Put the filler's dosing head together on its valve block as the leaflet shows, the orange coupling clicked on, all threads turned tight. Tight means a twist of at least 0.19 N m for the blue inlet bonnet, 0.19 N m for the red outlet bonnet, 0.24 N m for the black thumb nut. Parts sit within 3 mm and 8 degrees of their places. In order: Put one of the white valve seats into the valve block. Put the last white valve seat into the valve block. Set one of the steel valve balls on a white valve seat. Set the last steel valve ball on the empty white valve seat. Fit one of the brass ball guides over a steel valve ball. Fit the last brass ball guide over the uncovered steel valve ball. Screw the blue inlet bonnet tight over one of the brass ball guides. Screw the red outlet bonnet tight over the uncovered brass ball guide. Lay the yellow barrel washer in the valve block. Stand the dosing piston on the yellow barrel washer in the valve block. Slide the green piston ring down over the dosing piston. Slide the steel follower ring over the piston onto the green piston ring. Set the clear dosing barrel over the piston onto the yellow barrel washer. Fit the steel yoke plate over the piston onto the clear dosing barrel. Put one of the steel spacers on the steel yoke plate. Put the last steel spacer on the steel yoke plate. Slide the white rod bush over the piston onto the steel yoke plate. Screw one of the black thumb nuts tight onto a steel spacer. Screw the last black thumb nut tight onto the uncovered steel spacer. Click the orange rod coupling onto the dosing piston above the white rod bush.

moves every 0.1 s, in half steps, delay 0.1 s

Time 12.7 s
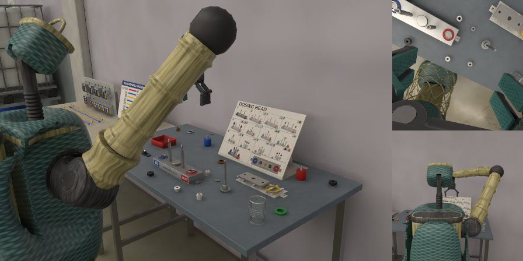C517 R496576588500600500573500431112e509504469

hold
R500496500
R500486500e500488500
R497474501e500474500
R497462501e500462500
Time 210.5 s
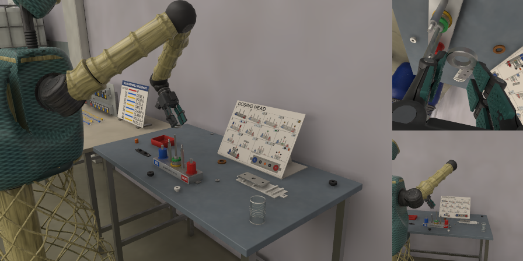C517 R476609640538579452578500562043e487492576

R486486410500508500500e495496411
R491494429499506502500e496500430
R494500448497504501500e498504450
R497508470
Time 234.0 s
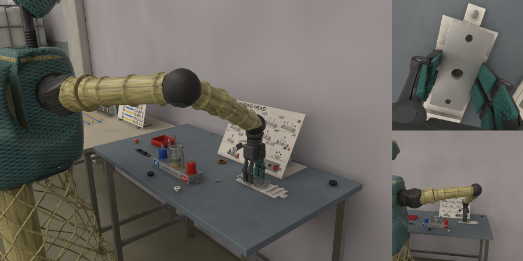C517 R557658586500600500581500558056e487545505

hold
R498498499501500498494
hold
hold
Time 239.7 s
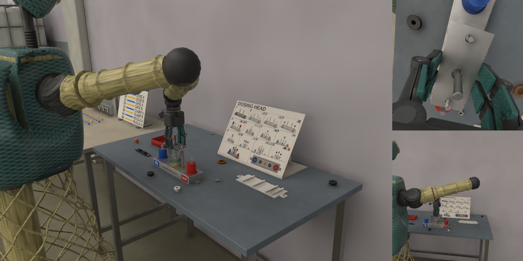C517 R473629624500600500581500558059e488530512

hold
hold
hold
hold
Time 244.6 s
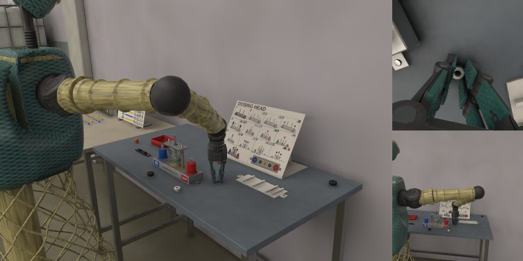C517 R519660593500600500600500498016e479548493

R497474501
R492462505500504500500
R485454510500508500500
R471442517498514499500e487506483
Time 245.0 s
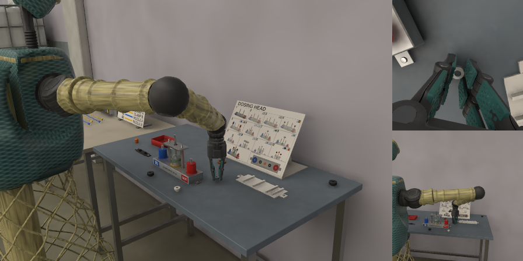C517 R518654594500600500600500496016e477548490

R457432525500522500500
R447426529500526500500
R443420533499528502500
R439422536499530502500
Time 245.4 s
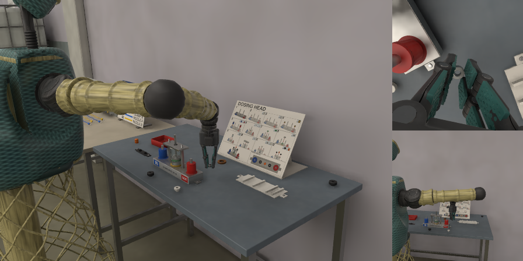C517 R510642598501600501599499483016e475549488

R438424537499532502500
R435428538499534502500
R435434538499534502500
R435452538500532500500
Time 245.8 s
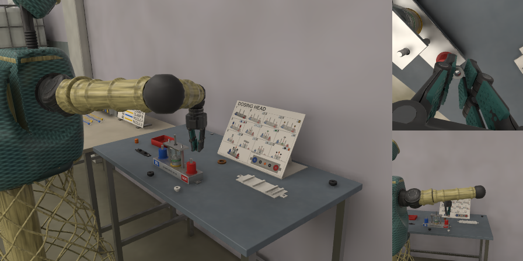C517 R495624606500600500590500457016e476543490

R439468536500530500500e515472525
R450486528499526502500e516478524
R463498522499520502500
R478508513501512503500
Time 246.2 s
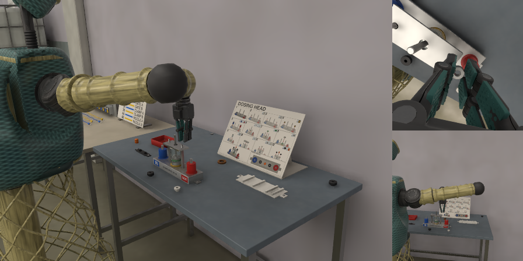C517 R484618612501600500581499441016e478538494

R490512505
R497508501500502500500
hold
R499500502
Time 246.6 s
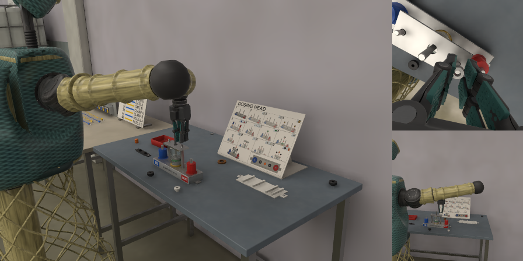C517 R481620613500600500577500436016e480537496

hold
hold
R499506502
R499514502
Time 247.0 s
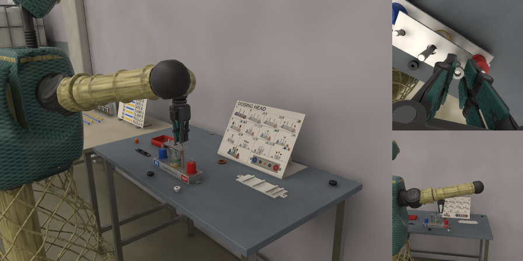C517 R481620613500600500577500436016e480537496

R499522502
R499528502
R500524500
R500516500
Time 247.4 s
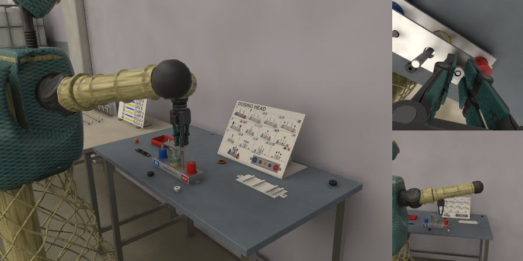C517 R481626614500600499577500436016e481537498

R499508502
hold
hold
hold
R498500499500500500510
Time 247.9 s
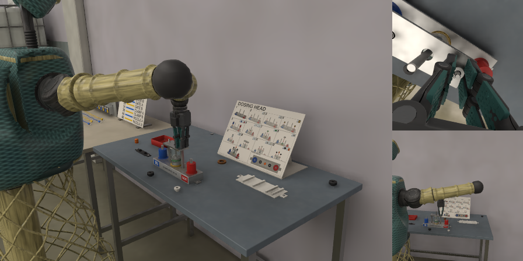C517 R481627614500600500577500436016e481537498

hold
hold
R499500502
hold
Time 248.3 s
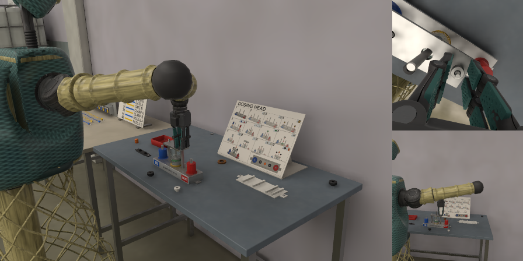C517 R481627614500600500577500436026e481537498

hold
R500486500
R500468500
R499446502
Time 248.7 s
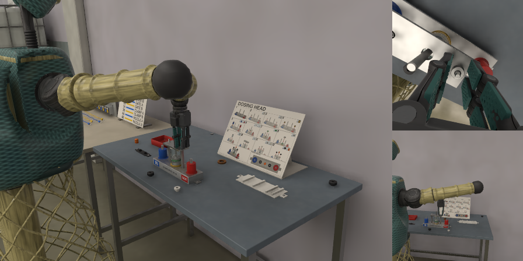C517 R481626614500600500577500436026e481537497

R500432507
R505438522e504478512
R511458539500502500506e517462541
R521482569500504500500e535442574
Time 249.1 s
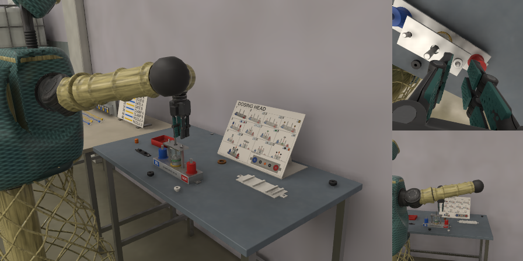C517 R482612616500600500577500436026e481532500

R530498590500504500500e544434601
R531512603500506500500e547440619
R533518604500506500500e544456620
R534524607501506498500e541468623
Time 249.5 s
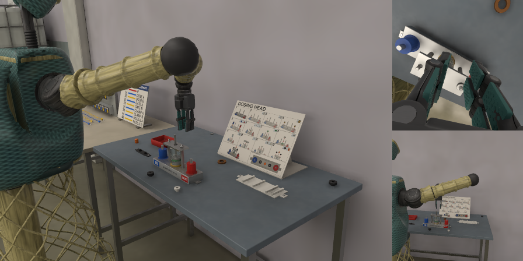C517 R488613636500600499574500433032e490519524

R534528607503506499500e535480619
R534530607503506499500e530488616
R533528604501506498500e525496613
R533530604501506498500e522504614
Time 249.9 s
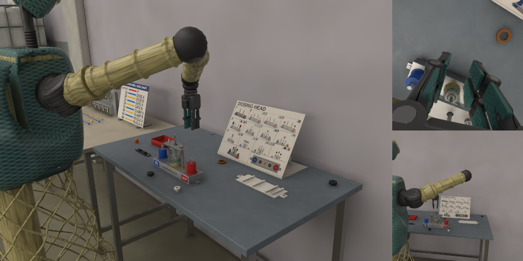C517 R494618655500600499572500431032e495516544

R533530604e518510609
R534530607503506499500e514514609
R535530605501506498500e510520607
R535528605501506498500e505522604
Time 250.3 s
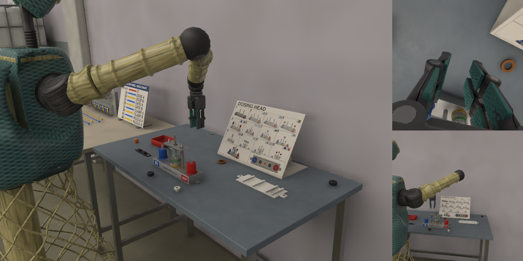C517 R500624678499600499569500428032e499517569

R533530604501506498500e501524603
R533530604502506497500e498532599
R535530605504506498500e496536600
R535530605503506499500e490540602
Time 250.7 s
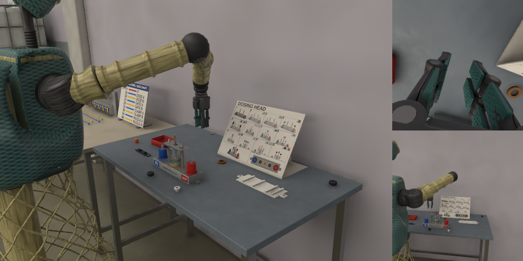C517 R508631704500600499565499424032e499525597

R535530605501506498500e486544601
R533532604e481550601
R534534602501504498500e476554602
R534538602501506498500e470564604
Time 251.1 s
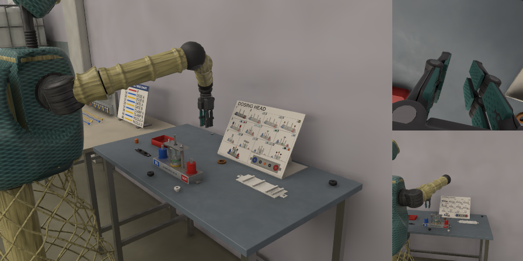C517 R515638726499600499563500422032e494536620

R534540602502506497500
R532540598502506497500
R530536593502506497500
R526532577
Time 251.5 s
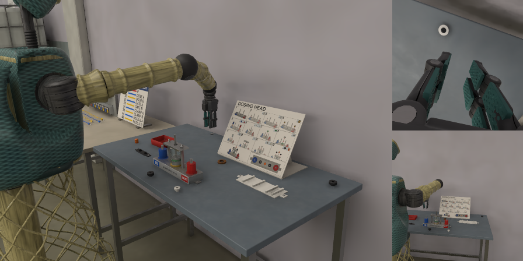C517 R521646748499600499559500419032e484551643

R522528557502502497500
R513524533
R506520513
R504512500
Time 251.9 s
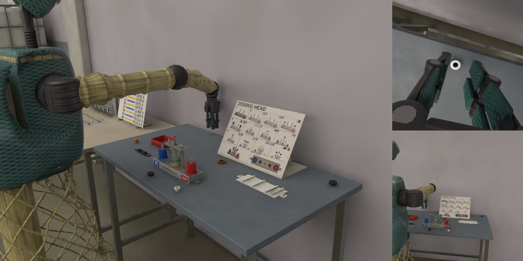C517 R524652758499600499558500418032e477560653

R503506499
hold
hold
hold
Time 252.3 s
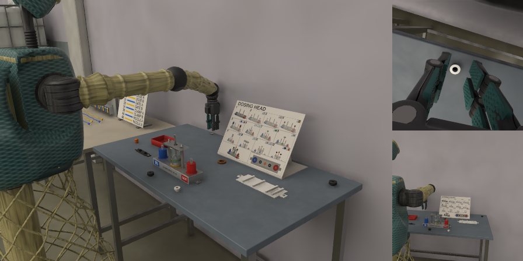C517 R525654759500600500558500418032e476561654

hold
R501498498
R501498498
R501500498
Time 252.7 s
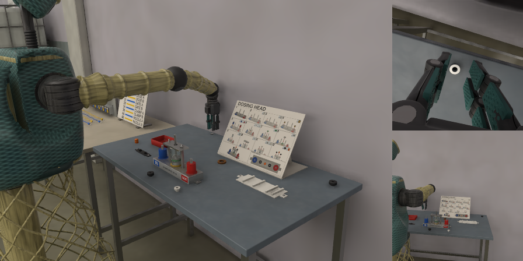C517 R525653759500600500558500418032e476561654

hold
R500500500
hold
R497502501
R494508499
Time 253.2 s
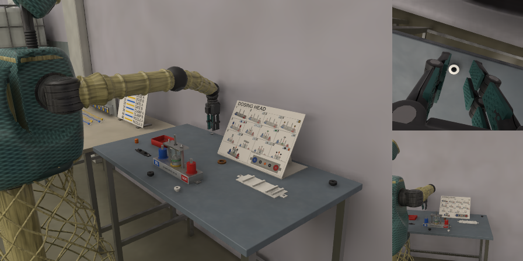C517 R525654758500600500558500418032e476561654

R489518498e505512496
R489530498
R489532498
R494526499
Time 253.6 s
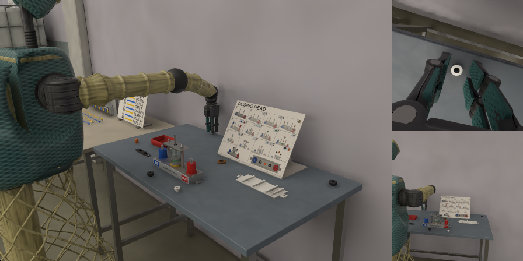C517 R523659758500600500558500418032e477564653

R498514499
R500506500
hold
hold
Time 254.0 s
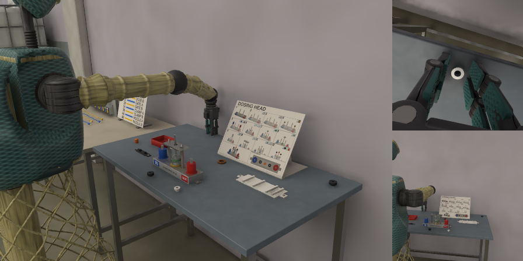C517 R523661758500600500558500418032e476565654

R500498500500500500482
hold
hold
hold
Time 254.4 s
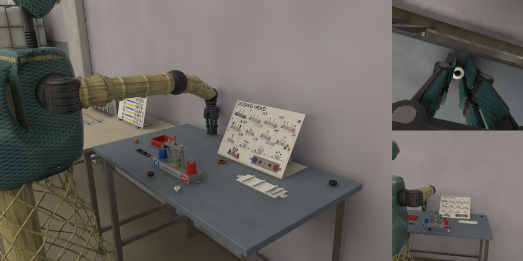C517 R523661758500600500558500418016e476565654

hold
R498500499500500500497
hold
hold
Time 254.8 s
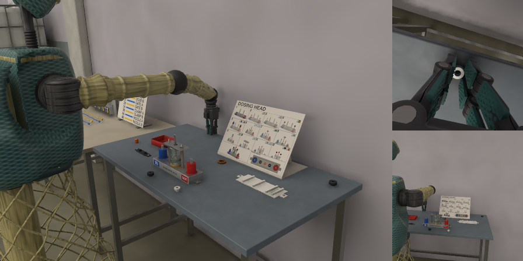C517 R523661758500600500558500418016e477565653

hold
hold
hold
R499500502
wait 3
R500488500
R498476499
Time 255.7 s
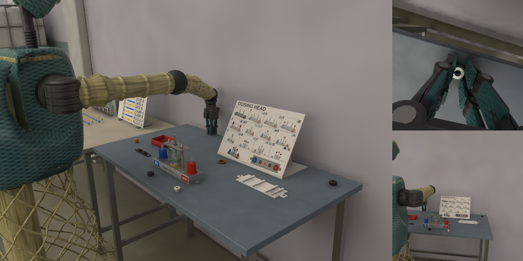C517 R523661758500600500558500418016e477564653

R495468492
R490470482
R484468460e539450444
R472468439e550438425
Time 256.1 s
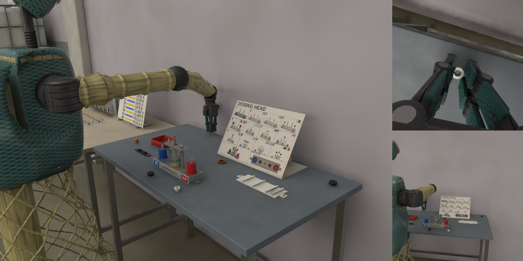C517 R522656756501600500558500418016e479559650

R463464422e551428412
R457460413e545424406
R457460409e540432407
R457460409e531436409
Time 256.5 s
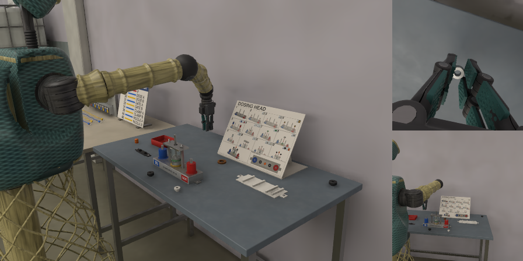C517 R514647739501600501558500418016e492540627

R455464408e525440412
R455464408498500503500e519444414
R455468408e516452416
R455470408e512456414
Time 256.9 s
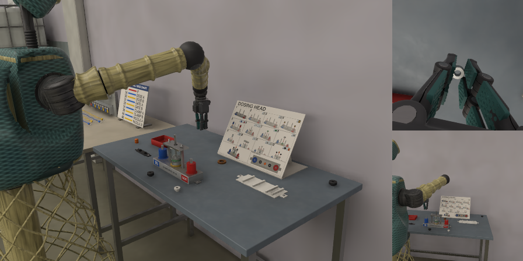C517 R506640721501600501558500418016e496530613

R456472406e509460415
R455470405e506462413
R454470407e502464415
R454470407e499468416
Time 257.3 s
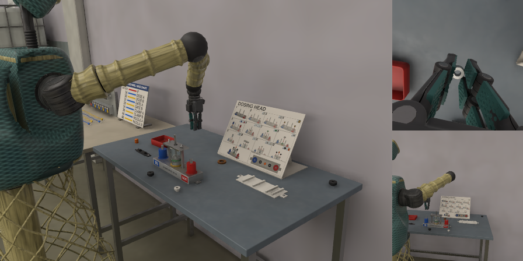C517 R495633698501600501558500419016e498518589

R454472407e497470412
R455472408e494474413
R455472408e492478409
R455472408e490482408
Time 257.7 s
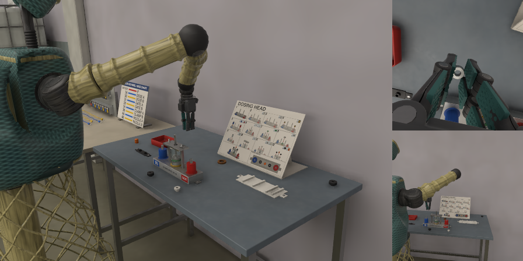C517 R487627681501600501558500419016e498514574

R454474407e487486406
R455476405e484492406
R455480405e482498403
R454482407e480500402
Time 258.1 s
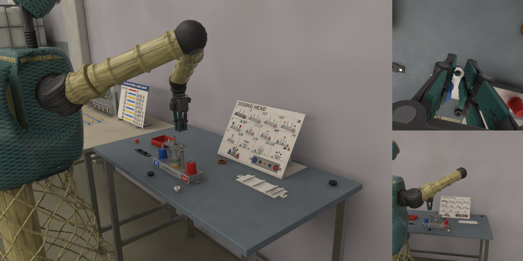C517 R477621658501600501558500419016e494511548

R457484413e479508408
R461486421e479512415
R470492438e483514436
R477498456e488512453
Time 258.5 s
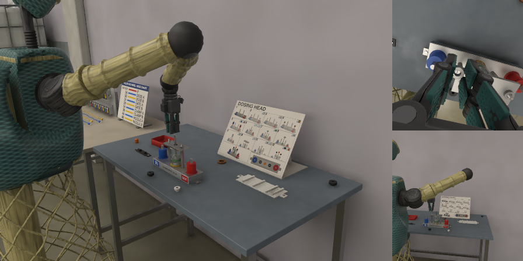C517 R469618641501600501558500419016e491512533

R488508474
R495512490
R498508499
hold
